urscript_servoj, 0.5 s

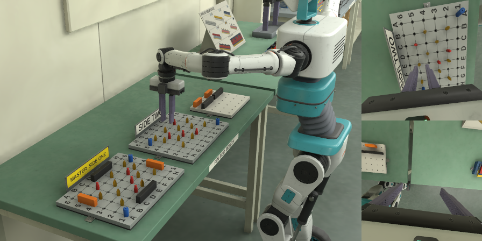R joints -17 109 43 102 114 -109 26, 360 -423 279, 0 0 -100, 0 -100 0, 128. L joints 105 61 -112 94 -84 81 -56, 479 370 62, 0 0 -100, -100 -6 0, 26. Torso joints 372. Base. Camera -422 1834 856, 45 -79 -42, -87 -50 -1
servoj([-0.3051, 1.9057, 0.7495, 1.7792, 1.9924, -1.8968, 0.4543]) # right
rq_move(0) # right
servoj([1.8347, 1.0637, -1.9526, 1.6331, -1.4583, 1.4131, -0.9784]) # left
rq_move(204) # left
set_torso([0.372])
set_base([0.000, 0.000, 0.0000])

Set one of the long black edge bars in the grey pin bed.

servoj([-0.3053, 1.9045, 0.7494, 1.7797, 1.9920, -1.8963, 0.4542]) # right
servoj([1.7930, 0.8279, -1.8950, 1.7378, -1.4492, 1.3880, -0.6409]) # left
set_base([0.000, 0.000, 0.0001])
